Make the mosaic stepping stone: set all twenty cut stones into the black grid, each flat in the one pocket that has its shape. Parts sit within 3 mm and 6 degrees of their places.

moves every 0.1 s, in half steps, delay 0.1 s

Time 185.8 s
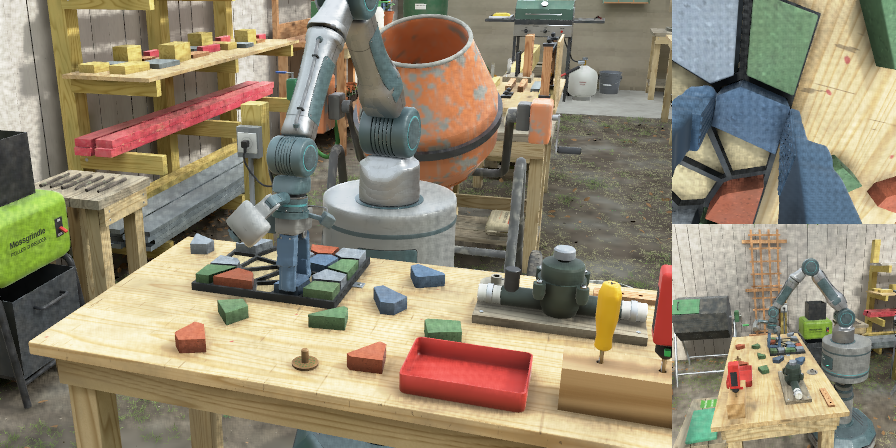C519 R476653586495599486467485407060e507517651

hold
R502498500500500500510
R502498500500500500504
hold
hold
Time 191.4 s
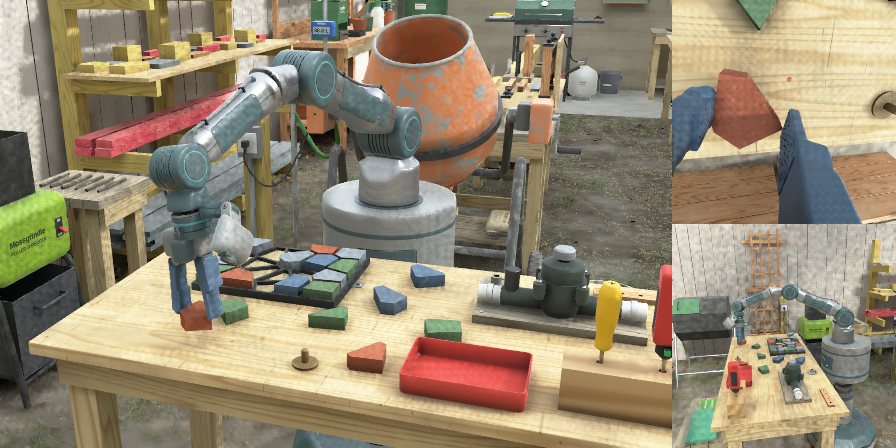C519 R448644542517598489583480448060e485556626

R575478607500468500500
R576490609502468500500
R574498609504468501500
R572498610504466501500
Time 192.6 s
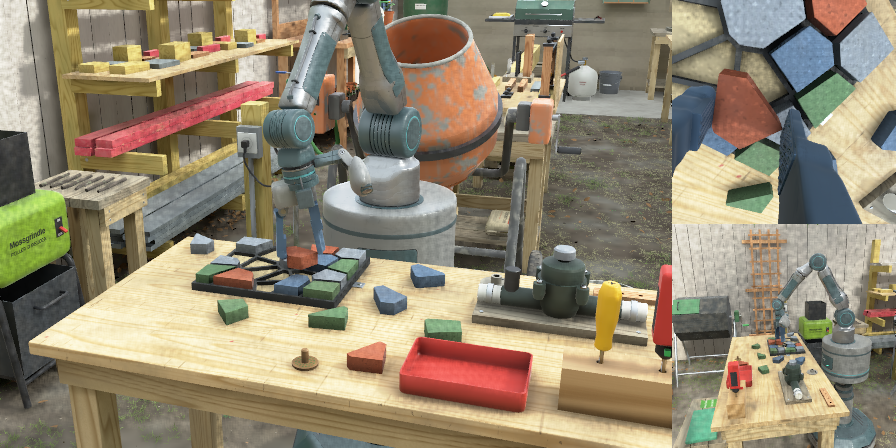C519 R489642606519598502598481511060e510510663

R510518517
R504524507
R501522502
R500514500
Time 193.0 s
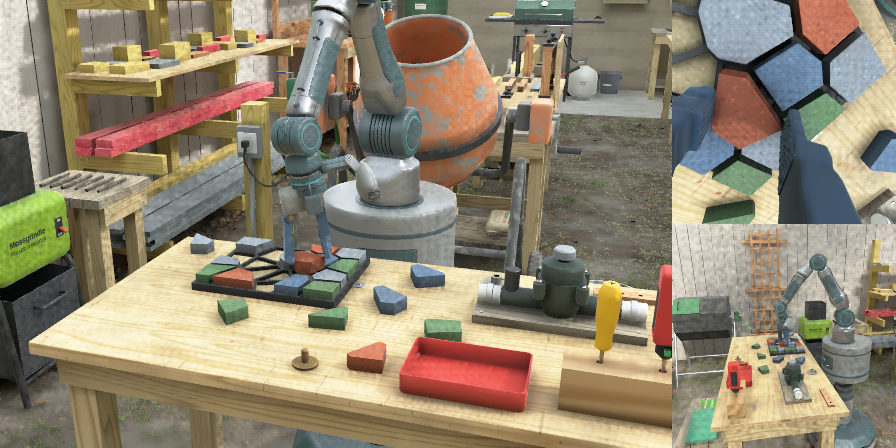C519 R493647612519598504597480516060e510510663

R502506500
hold
hold
hold
R500498502
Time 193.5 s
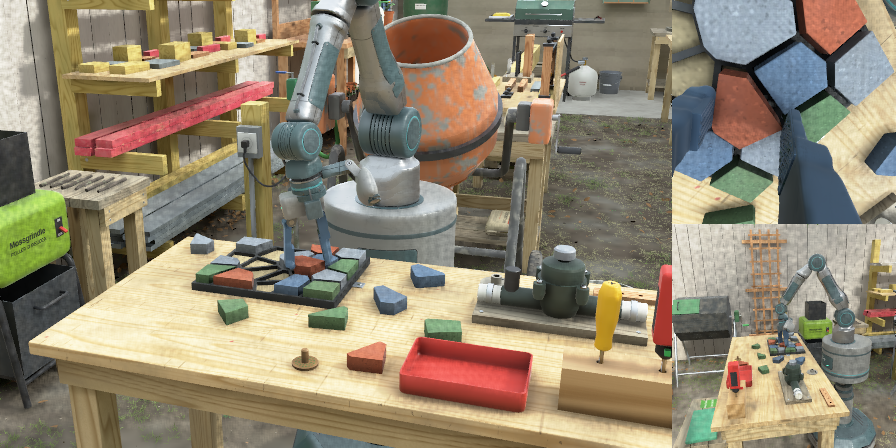C519 R493648611519598504597480516060e509511661

R498500501
R498502501
R500504500500500502500
R502506500
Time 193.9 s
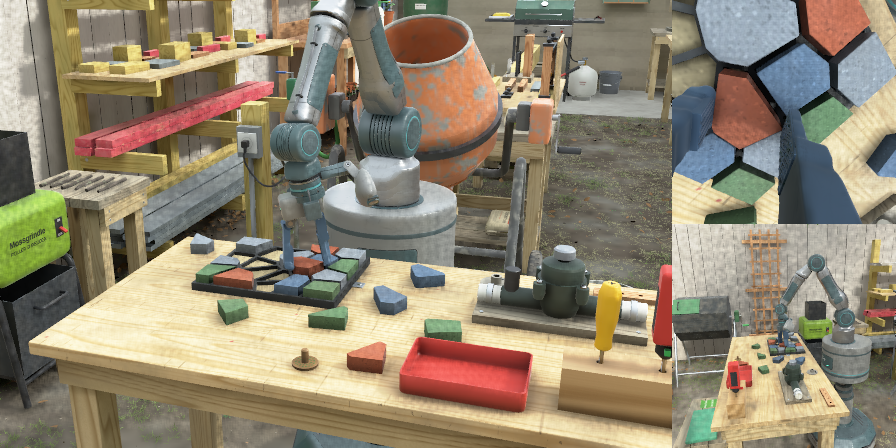C519 R492649611519598504597480516060e509511661

R501506502
R501508502
R501508502
R501506502
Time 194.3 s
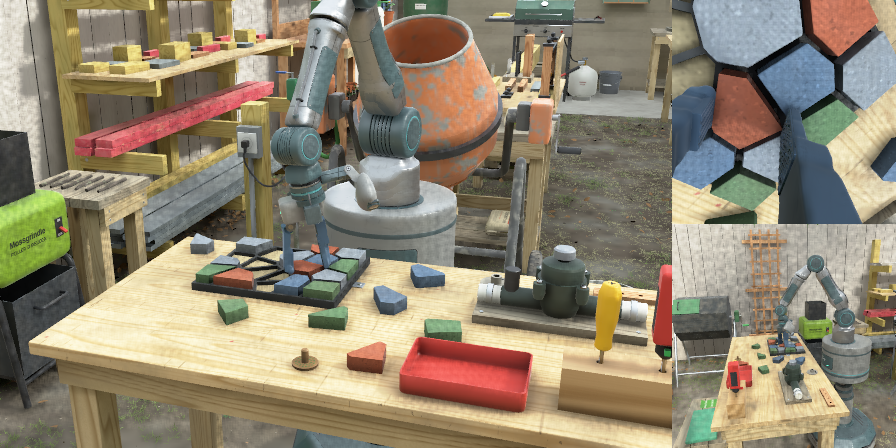C519 R492651611519598504597481516060e508512659

R501496502
hold
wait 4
R502498500500500500510
R502498500500500500505
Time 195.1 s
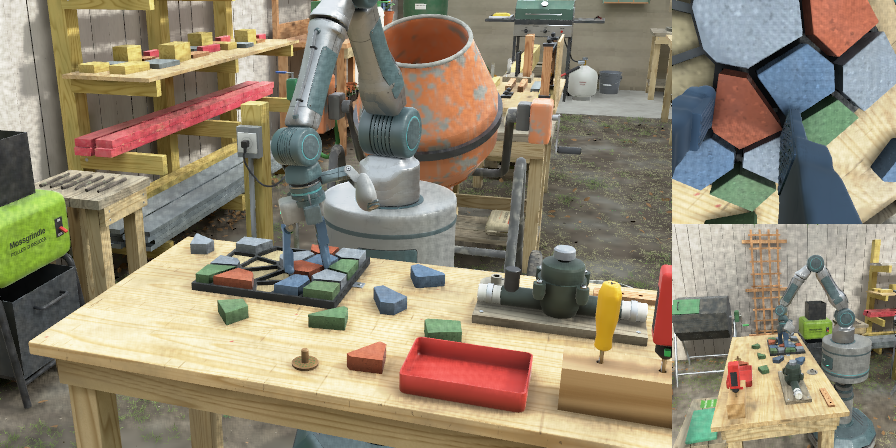C519 R492651611519598504597481516060e508512659

hold
hold
hold
hold
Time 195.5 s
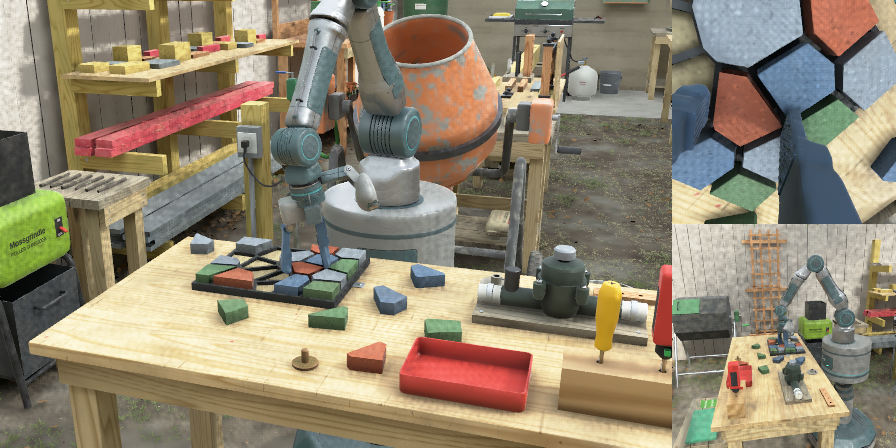C519 R492651611519598504597481516065e508512659

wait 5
R501500502
hold
hold
R501486502
R504472499
R513460491498492500500
R526460478500480502500
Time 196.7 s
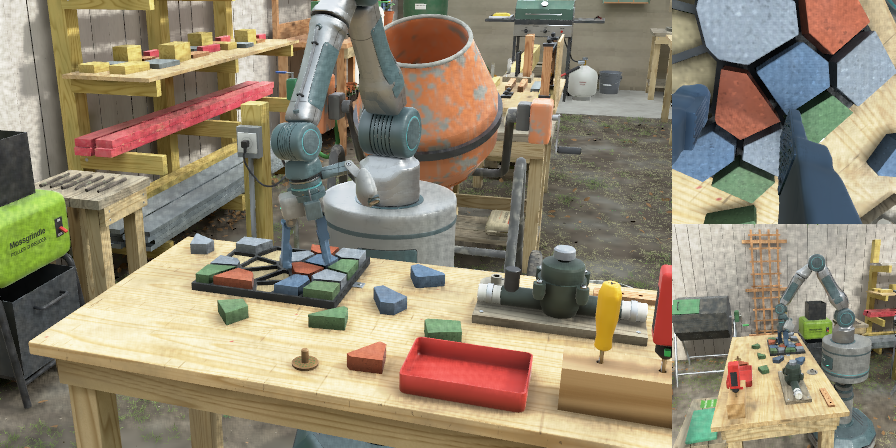C519 R492649611519598504597481516065e509511661

R548474456500464502500
R567492438500450502500
R575500428500442502500
R576500424498438501500
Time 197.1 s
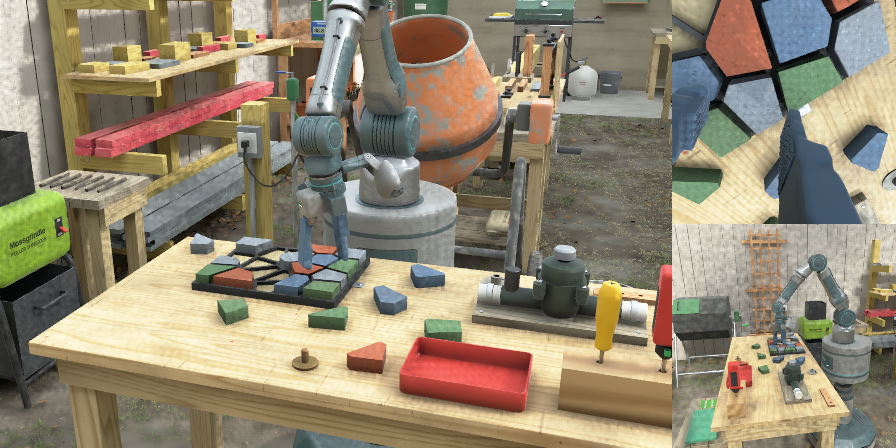C519 R503644600516598509588482544065e515511658

R574500423498438500500
R572500423498440500500
R572500423498440500500
R570498423498440500500
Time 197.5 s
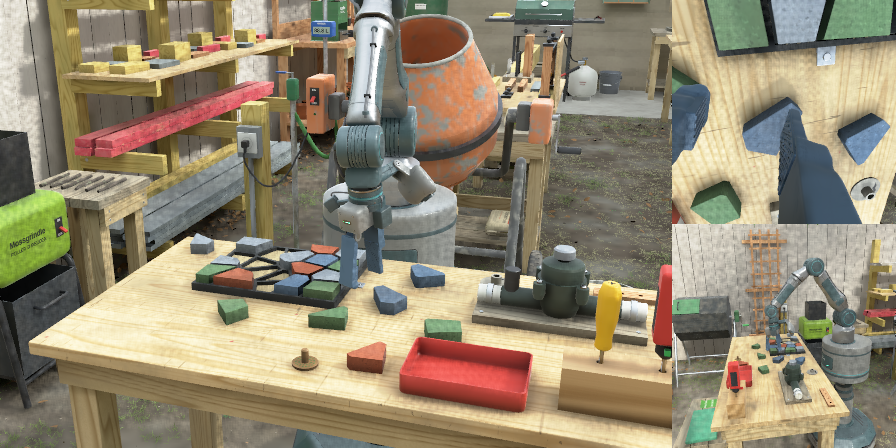C519 R517644586510599513564483575065e523516646

R569498420496440499500
R567500418496442499500
R565504421496444501500
R557508427496448501500
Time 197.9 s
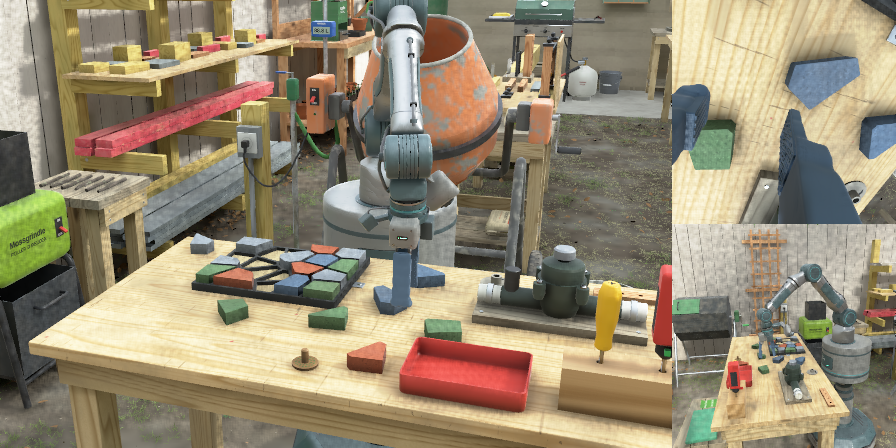C519 R533644566503599515520484597065e532525635

R541510448498462500500
R524510471498478500500
R509504488
hold
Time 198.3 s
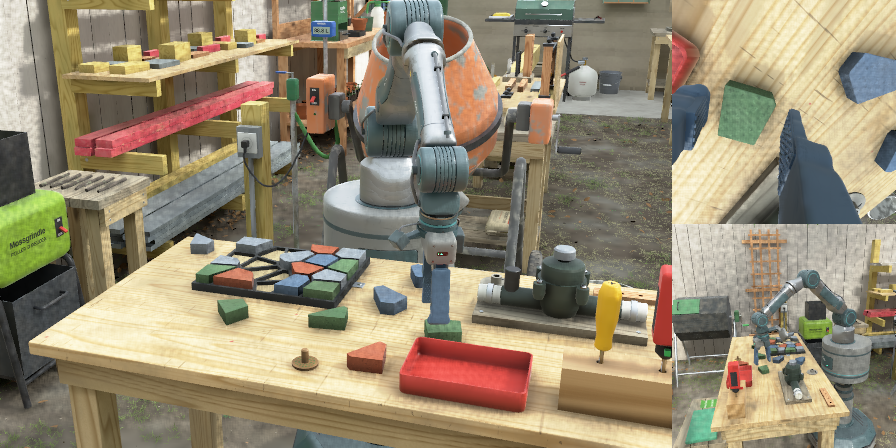C519 R541647556499599515495485599065e538533628

hold
hold
hold
R498498501
R495498503
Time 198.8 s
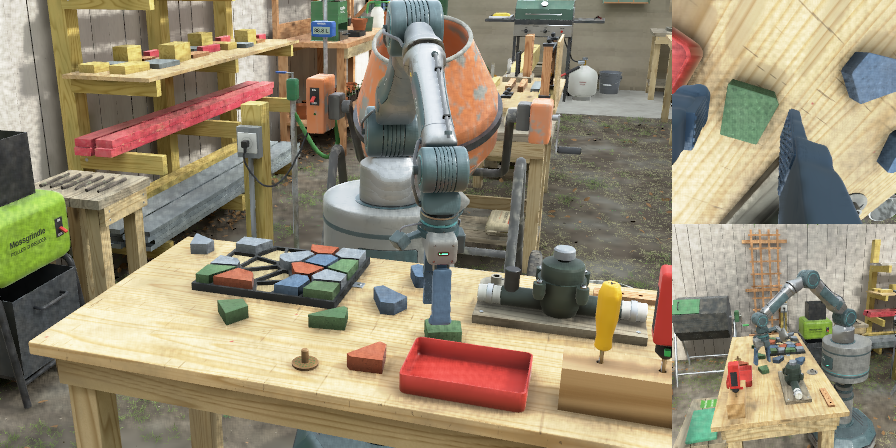C519 R541647556499599514495486599065e538533628

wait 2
R500496502
hold
R500500502
R500514500
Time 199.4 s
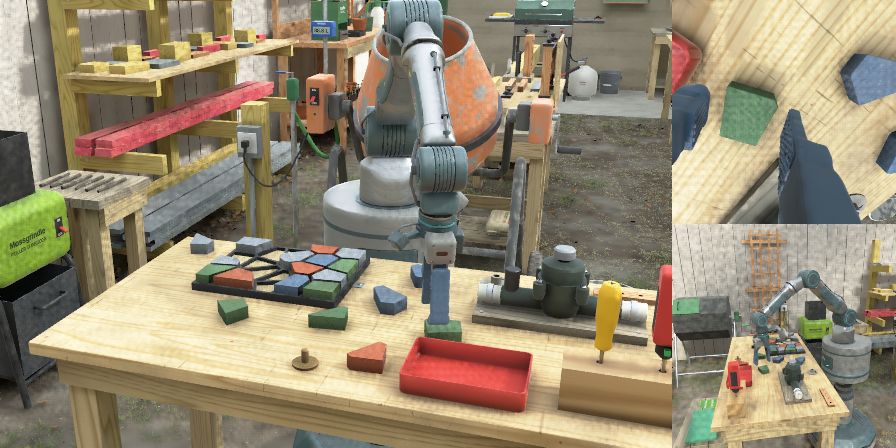C519 R541647556499599514496486599065e538533628

R500526500
R498530500
R500528502
R500518502
